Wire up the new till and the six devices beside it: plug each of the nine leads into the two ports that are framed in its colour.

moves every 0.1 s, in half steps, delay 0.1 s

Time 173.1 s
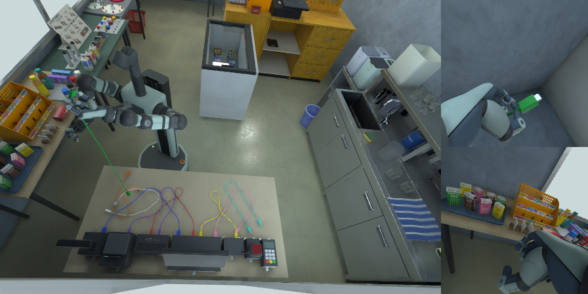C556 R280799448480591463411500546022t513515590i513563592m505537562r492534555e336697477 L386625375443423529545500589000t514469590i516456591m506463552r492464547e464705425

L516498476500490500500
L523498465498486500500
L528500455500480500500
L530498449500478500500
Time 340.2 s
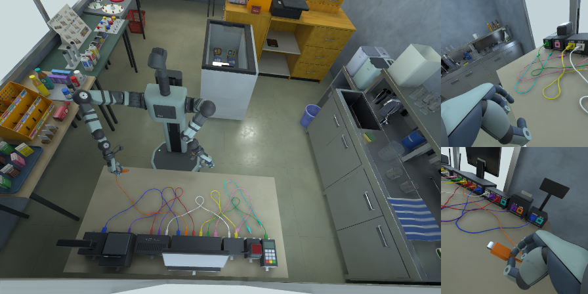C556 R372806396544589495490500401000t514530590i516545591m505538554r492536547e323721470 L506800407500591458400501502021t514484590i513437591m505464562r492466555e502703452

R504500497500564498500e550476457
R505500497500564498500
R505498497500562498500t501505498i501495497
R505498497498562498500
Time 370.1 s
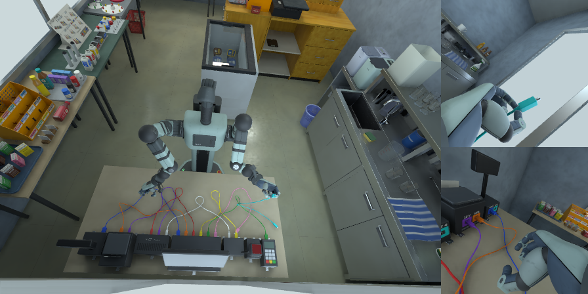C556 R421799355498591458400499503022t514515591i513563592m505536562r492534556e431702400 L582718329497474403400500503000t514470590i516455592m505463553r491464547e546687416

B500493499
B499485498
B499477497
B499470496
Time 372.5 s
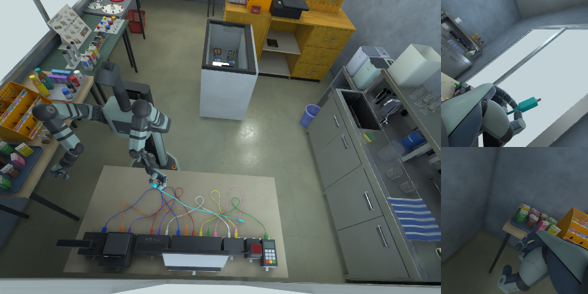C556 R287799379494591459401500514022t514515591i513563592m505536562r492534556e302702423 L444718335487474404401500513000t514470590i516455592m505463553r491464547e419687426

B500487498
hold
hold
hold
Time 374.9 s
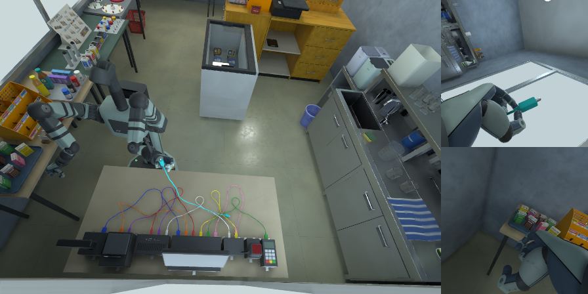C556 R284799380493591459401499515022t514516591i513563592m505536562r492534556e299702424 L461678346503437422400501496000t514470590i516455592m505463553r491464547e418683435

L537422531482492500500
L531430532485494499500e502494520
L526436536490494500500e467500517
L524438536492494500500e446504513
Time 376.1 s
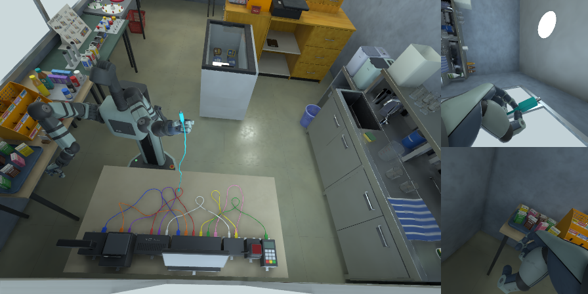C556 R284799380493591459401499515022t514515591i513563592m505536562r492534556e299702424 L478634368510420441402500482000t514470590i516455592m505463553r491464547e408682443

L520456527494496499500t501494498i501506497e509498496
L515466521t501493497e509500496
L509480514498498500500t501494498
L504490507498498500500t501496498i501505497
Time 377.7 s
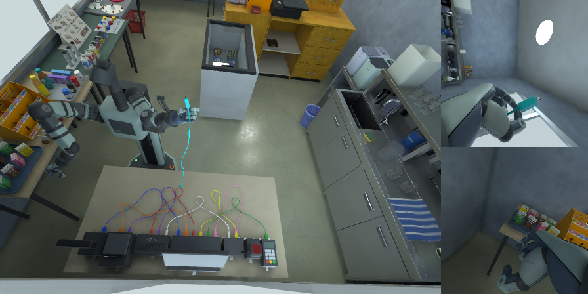C556 R284799380493591459401499515022t514515591i513563592m505536562r492534556e299702424 L482626372512418444402500480000t514470590i516455592m505463553r491464547e410682443

hold
hold
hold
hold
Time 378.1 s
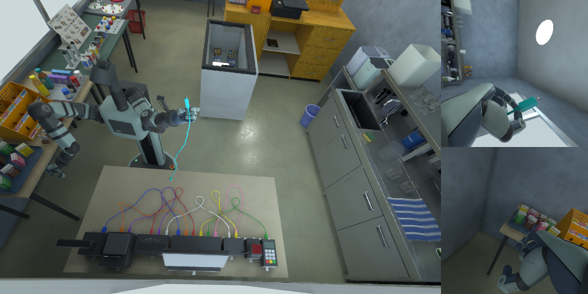C556 R284799380493591459401499515022t514515591i513563592m505536562r492534556e299702424 L482626372512418444402500480000t514470590i516455592m505463553r491464547e410682443

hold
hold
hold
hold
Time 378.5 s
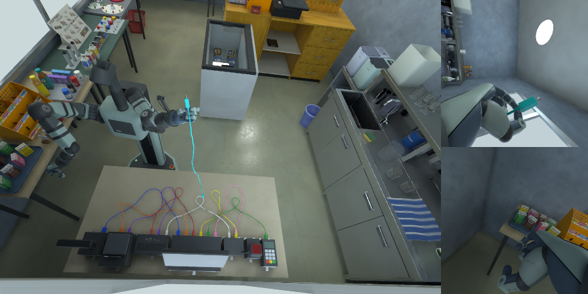C556 R284799380493591459401499515022t514515591i513563592m505536562r492534556e299702424 L482626372512418444402500480000t514470590i516455592m505463553r491464547e410682443

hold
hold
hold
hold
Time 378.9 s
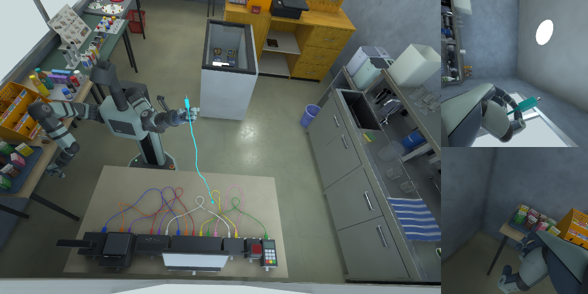C556 R284799380493591459401499515022t514516591i513563592m505536562r492534556e299702424 L482626372512418444402500480000t514470590i516455592m505463553r491464547e410682443

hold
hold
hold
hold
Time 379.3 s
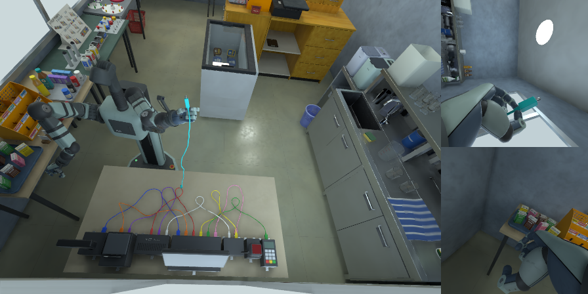C556 R284799380493591459401499515022t514515591i513563592m505536562r492534556e299702424 L482626372512418444402500480000t514470590i516455592m505463553r491464547e410682443

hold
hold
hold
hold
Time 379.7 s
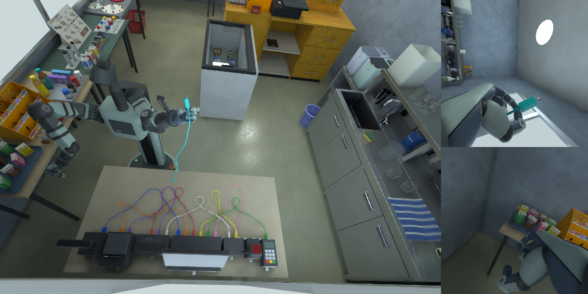C556 R284799380493591459401499515022t514516591i513563592m505536562r492534556e299702424 L482626372512418444402500480000t514470590i516455592m505463553r491464547e410682443

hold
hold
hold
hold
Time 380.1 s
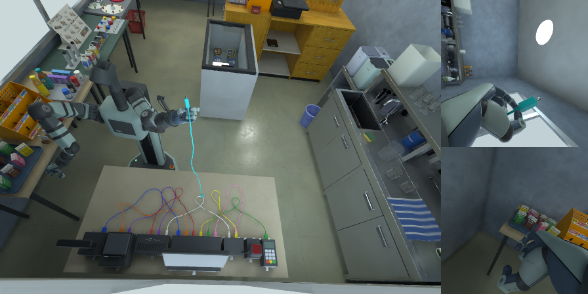C556 R284799380493591459401499515022t514515591i513563592m505536562r492534556e299702424 L482626372512418444402500480000t514470590i516455592m505463553r491464547e410682443

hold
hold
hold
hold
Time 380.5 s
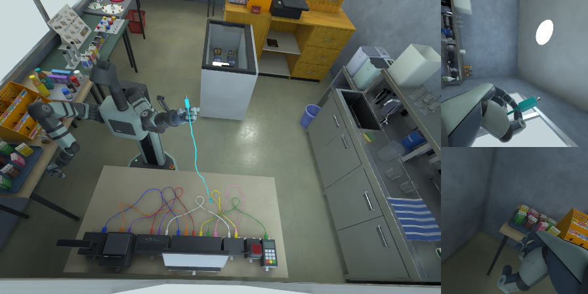C556 R284799380493591459401499515022t514515591i513563592m505536562r492534556e299702424 L482626372512418444402500480000t514470590i516455592m505463553r491464547e410682443

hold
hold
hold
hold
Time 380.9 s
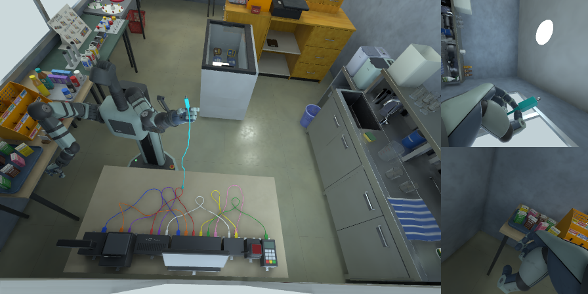C556 R284799380493591459401499515022t514515591i513563592m505536562r492534556e299702424 L482626372512418444402500480000t514470590i516455592m505463553r491464547e410682443

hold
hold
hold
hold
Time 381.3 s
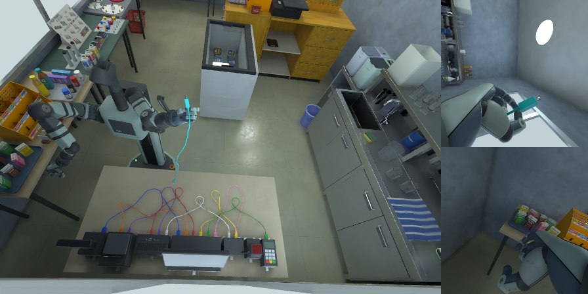C556 R284799380493591459401499515022t514515591i513563592m505536562r492534556e299702424 L482626372512418444402500480000t514470590i516455592m505463553r491464547e410682443

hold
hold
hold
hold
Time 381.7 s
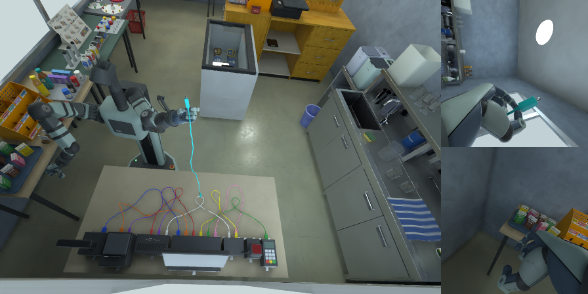C556 R284799380493591459401499515022t514515591i513563592m505536562r492534556e299702424 L482626372512418444402500480000t514470590i516455592m505463553r491464547e410682443

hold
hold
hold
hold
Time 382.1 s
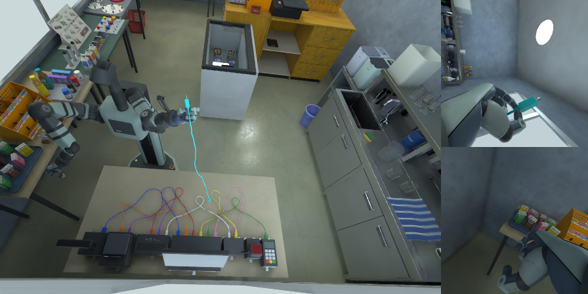C556 R284799380493591459401499515022t514515591i513563592m505536562r492534556e299702424 L482626372512418444402500480000t514470590i516455592m505463553r491464547e410682443

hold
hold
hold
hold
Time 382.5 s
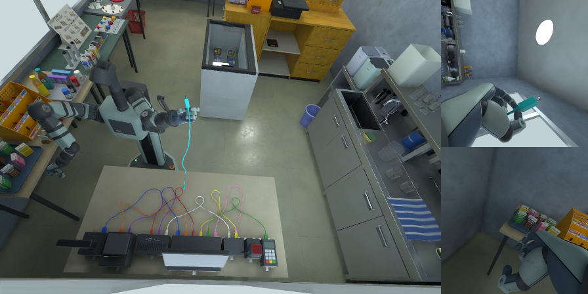C556 R284799380493591459401499515022t514515591i513563592m505536562r492534556e299702424 L482626372512418444402500480000t514470590i516455592m505463553r491464547e410682443

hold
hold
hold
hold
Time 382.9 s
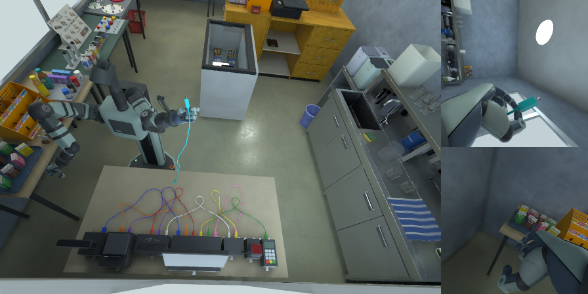C556 R284799380493591459401499515022t514515591i513563592m505536562r492534556e299702424 L482626372512418444402500480000t514470590i516455592m505463553r491464547e410682443

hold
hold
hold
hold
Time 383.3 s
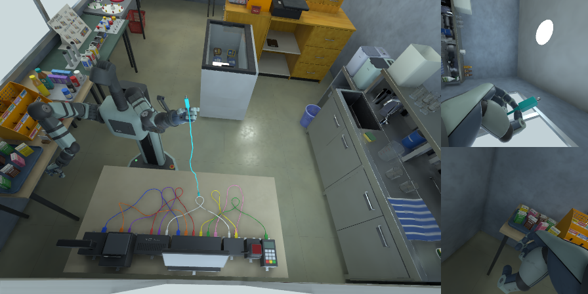C556 R284799380493591459401499515022t514515591i513563592m505536562r492534556e299702424 L482626372512418444402500480000t514470590i516455592m505463553r491464547e410682443

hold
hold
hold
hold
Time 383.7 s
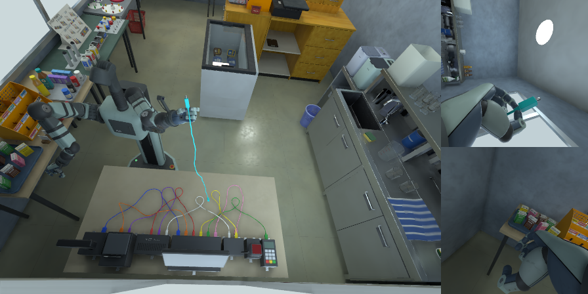C556 R284799380493591459401499515022t514515591i513563592m505536562r492534556e299702424 L482626372512418444402500480000t514470590i516455592m505463553r491464547e410682443

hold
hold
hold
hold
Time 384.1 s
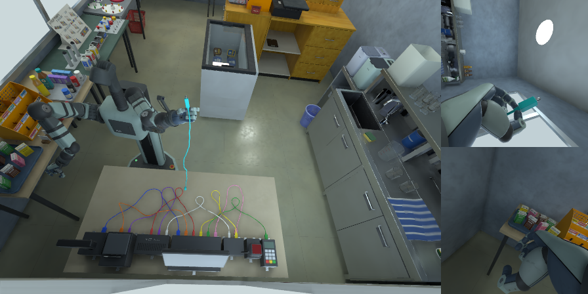C556 R284799380493591459401499515022t514515591i513563592m505536562r492534556e299702424 L482626372512418444402500480000t514470590i516455592m505463553r491464547e410682443

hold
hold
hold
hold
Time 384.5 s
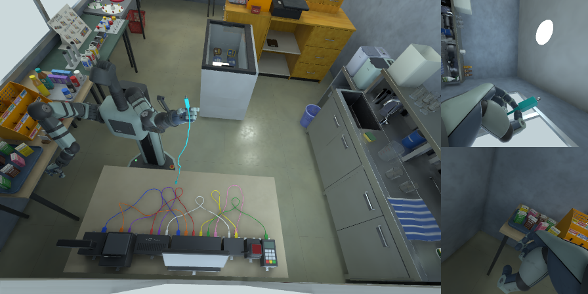C556 R284799380493591459401499515022t514515591i513563592m505536562r492534556e299702424 L482626372512418444402500480000t514470590i516455592m505463553r491464547e410682443

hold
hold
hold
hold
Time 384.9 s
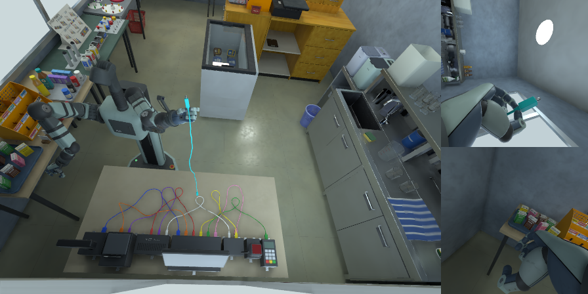C556 R284799380493591459401499515022t514515591i513563592m505536562r492534556e299702424 L482626372512418444402500480000t514470590i516455592m505463553r491464547e410682443

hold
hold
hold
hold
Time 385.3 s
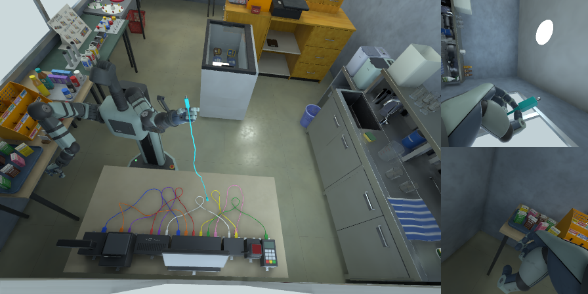C556 R284799380493591459401499515022t514515591i513563592m505536562r492534556e299702424 L482626372512418444402500480000t514470590i516455592m505463553r491464547e410682443

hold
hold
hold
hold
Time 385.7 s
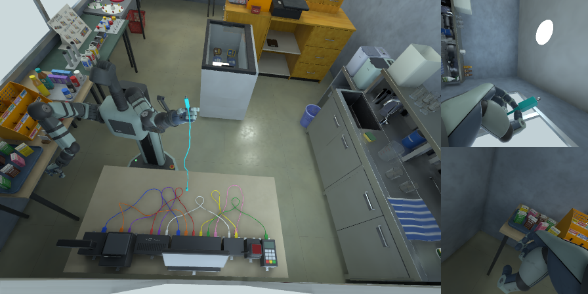C556 R284799380493591459401499515022t514515591i513563592m505536562r492534556e299702424 L482626372512418444402500480000t514470590i516455592m505463553r491464547e410682443

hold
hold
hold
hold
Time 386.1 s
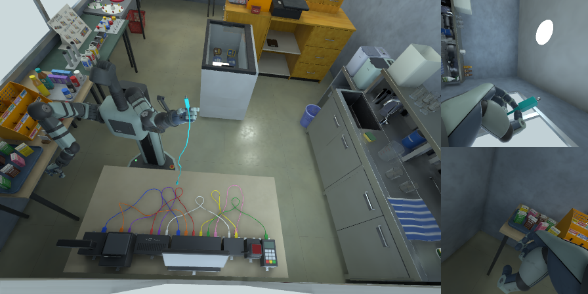C556 R284799380493591459401499515022t514515591i513563592m505536562r492534556e299702424 L482626372512418444402500480000t514470590i516455592m505463553r491464547e410682443

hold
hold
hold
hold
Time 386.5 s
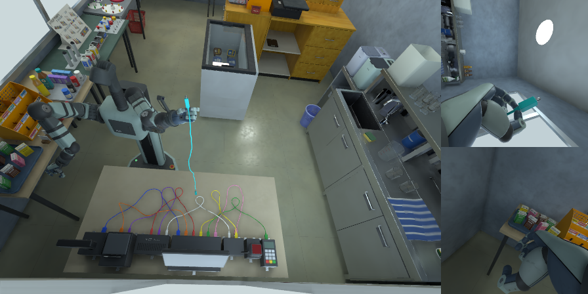C556 R284799380493591459401499515022t514515591i513563592m505536562r492534556e299702424 L482626372512418444402500480000t514470590i516455592m505463553r491464547e410682443

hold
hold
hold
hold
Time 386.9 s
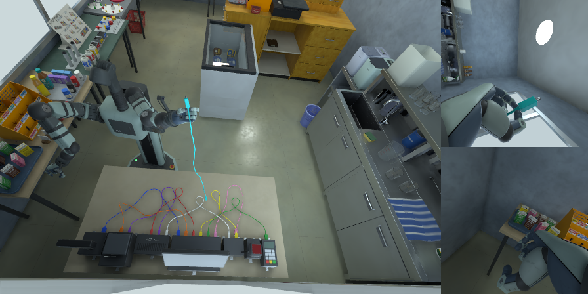C556 R284799380493591459401499515022t514515591i513563592m505536562r492534556e299702424 L482626372512418444402500480000t514470590i516455592m505463553r491464547e410682443

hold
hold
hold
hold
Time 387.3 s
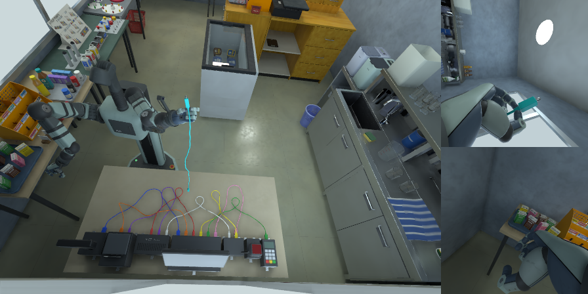C556 R284799380493591459401499515022t514515591i513563592m505536562r492534556e299702424 L482626372512418444402500480000t514470590i516455592m505463553r491464547e410682443

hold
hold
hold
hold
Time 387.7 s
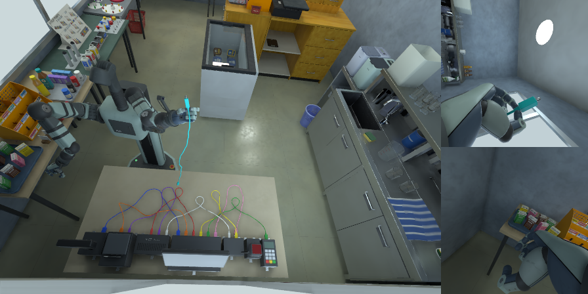C556 R284799380493591459401499515022t514515591i513563592m505536562r492534556e299702424 L482626372512418444402500480000t514470590i516455592m505463553r491464547e410682443

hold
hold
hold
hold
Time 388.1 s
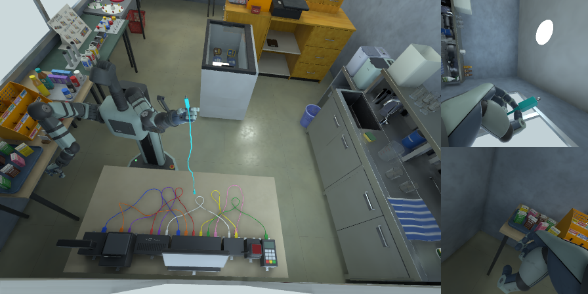C556 R284799380493591459401499515022t514515591i513563592m505536562r492534556e299702424 L482626372512418444402500480000t514470590i516455592m505463553r491464547e410682443

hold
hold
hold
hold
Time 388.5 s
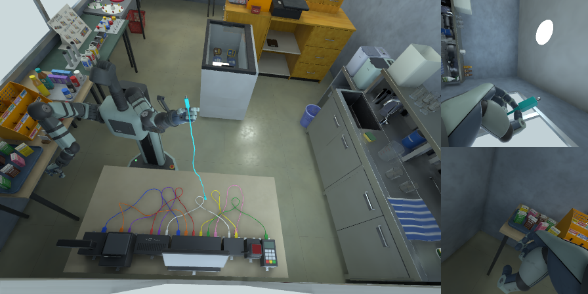C556 R284799380493591459401499515022t514515591i513563592m505536562r492534556e299702424 L482626372512418444402500480000t514470590i516455592m505463553r491464547e410682443

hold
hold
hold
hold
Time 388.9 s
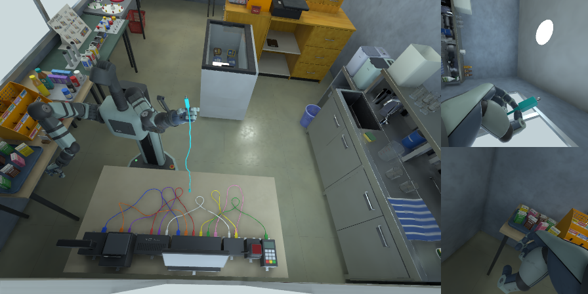C556 R284799380493591459401499515022t514515591i513563592m505536562r492534556e299702424 L482626372512418444402500480000t514470590i516455592m505463553r491464547e410682443

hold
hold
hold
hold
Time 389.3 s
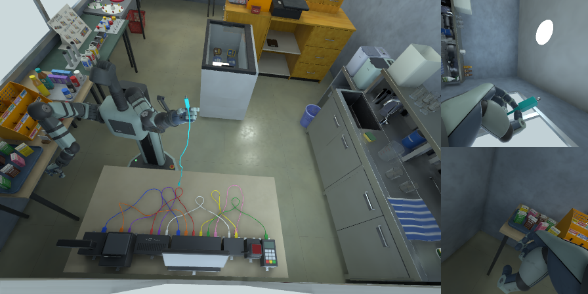C556 R284799380493591459401499515022t514515591i513563592m505536562r492534556e299702424 L482626372512418444402500480000t514470590i516455592m505463553r491464547e410682443

L500506502
L500514502
L500524500
L500534500
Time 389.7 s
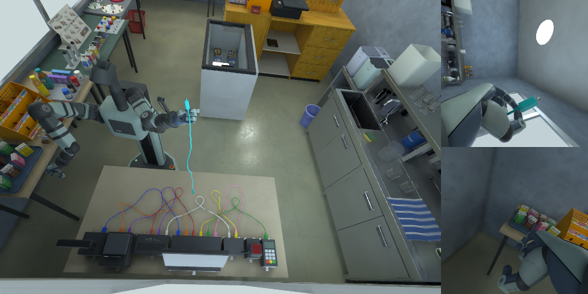C556 R284799380493591459401499515022t514515591i513563592m505536562r492534556e299702424 L482628372512418444402500480000t514470590i516455592m505463553r491464547e409682443

L502544500
L502548500
L500552498
L500552498
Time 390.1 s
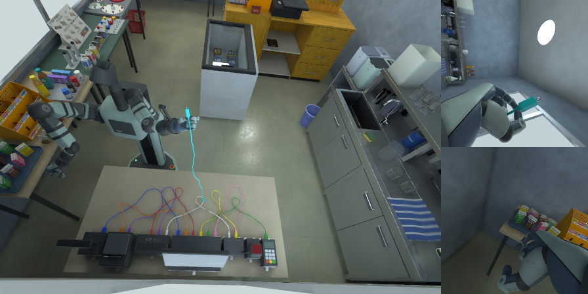C556 R284799380493591459401499515022t514515591i513563592m505536562r492534556e299702424 L482640370512418444402500480000t514470590i516455592m505463553r491464547e408683441

L500552498e492506479
L499552496502500500500e491508477
L492556491506502501500e497506484
L485562489509504502500e505500497
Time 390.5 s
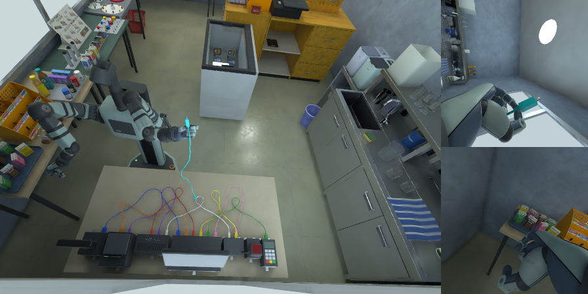C556 R284799380493591459401499515022t514516591i513563592m505536562r492534556e299702424 L481651369511419442402500480000t514470590i516455592m505463553r491464547e407684438

L478568482515506501500e504498501
L470572475521508502500e507496505
L464574473523510503500e503496505
L461576471525512503500e509496504
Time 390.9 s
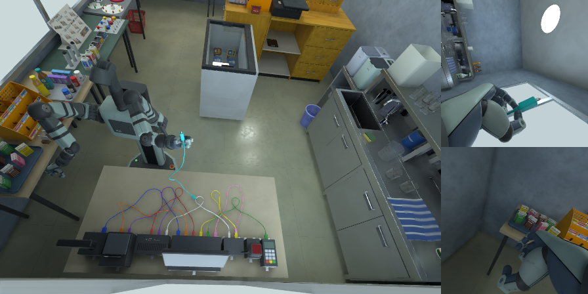C556 R284799380493591459401499515022t514515591i513563592m505536562r492534556e299702424 L475669363509429430401501486000t514470590i516455592m505463553r491464547e408683439

L461578469525510503500e510498500
L461580469525510503500e517498494
L459580470527510501500e510500490
L457582472529512500500e499504486
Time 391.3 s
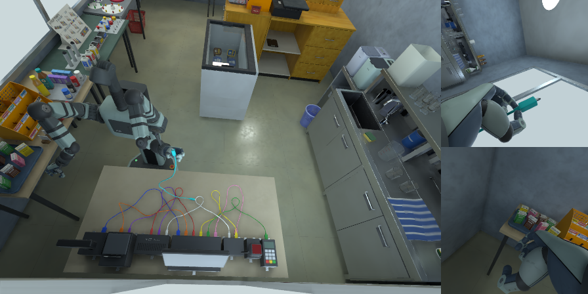C556 R284799380493591459401499515022t514516591i513563592m505536562r492534556e299702424 L466688355504445417400501494000t514470590i516455592m505463553r491464547e410683439

L452586475531512500500e505502487
L444590477531510500500e501504484
L443594479533510499500e496508478
L439596480534512497500e503508475
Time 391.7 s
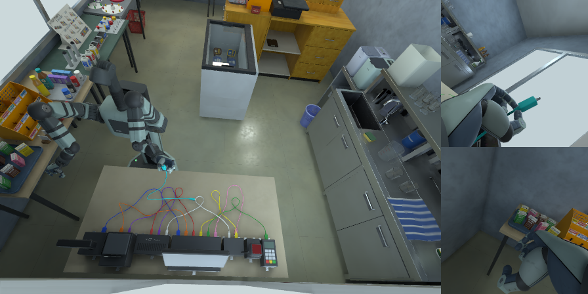C556 R284799380493591459401499515022t514515591i513563592m505536562r492534556e299702424 L453709349497466406400501503000t514470590i516455592m505463553r491464547e410684435

L439596480536512497500t501495498e496510472
L443590481532510497500i501505498e486512474
L463556491520506500500e490510482
hold
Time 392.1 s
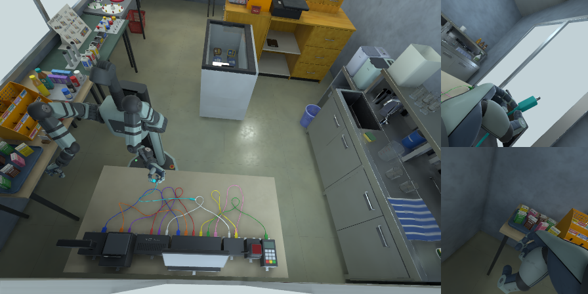C556 R284799380493591459401499515022t514515591i513563592m505536562r492534556e299702424 L442728344490488401400501510000t514470590i516455592m505463553r491464547e408686431

hold
L503498504
hold
hold
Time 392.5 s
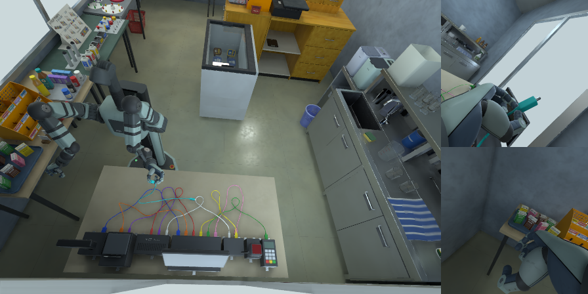C556 R284799380493591459401499515022t514515591i513563592m505536562r492534556e299702424 L442728345490488401401501510000t514470590i516456592m505463553r491464547e408686431

L478542492518504498500e514506481
L456586487534506497500e519512463
L456604487540504498500e510518461
L465608489544502497500e502520463
